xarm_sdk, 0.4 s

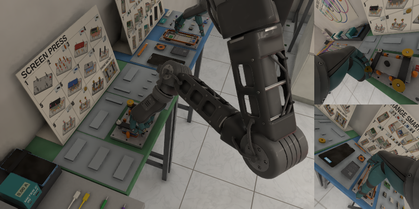R 157 -339 91, 0 0 -100, 100 0 0, 96, tips 15 -12 123, 21 106 124, 4 106 125, -13 107 122. L 236 216 63, 0 -1 -100, -74 -67 1, 17, tips 15 -32 124, 23 -65 125, 6 -63 124, -10 -43 56. Base. Camera 83 781 801, 13 -67 -73, -98 -21 2
right.set_servo_cartesian([157.3, -339.3, 90.9, -179.8, -0.1, 90.0])
right.set_gripper_position(850)
right.move_thumb(15.0, -12.1, 123.1)
right.move_index(21.1, 105.7, 124.2)
right.move_middle(4.0, 106.4, 125.3)
right.move_ring(-12.5, 106.7, 121.6)
left.set_servo_cartesian([236.2, 216.1, 63.5, 179.6, -0.1, -47.7])
left.set_gripper_position(152)
left.move_thumb(15.1, -31.5, 123.6)
left.move_index(23.5, -64.5, 125.0)
left.move_middle(6.0, -62.9, 124.3)
left.move_ring(-10.2, -42.5, 55.9)
base.move(0.0, 0.0, 0.0)

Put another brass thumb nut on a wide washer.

right.set_servo_cartesian([157.9, -339.3, 91.0, -179.8, -0.1, 90.0])
right.move_thumb(14.9, -12.0, 123.1)
right.move_index(21.1, 105.6, 124.3)
right.move_ring(-12.6, 106.7, 121.6)
left.set_servo_cartesian([236.3, 216.8, 62.4, 180.0, -0.2, -97.9])
left.set_gripper_position(22)
left.move_thumb(16.1, -41.3, 120.6)
left.move_index(22.4, -58.3, 123.0)
left.move_middle(6.0, -58.6, 123.2)
left.move_ring(-10.2, -43.5, 55.9)
base.move(0.0, -0.1, 0.0)
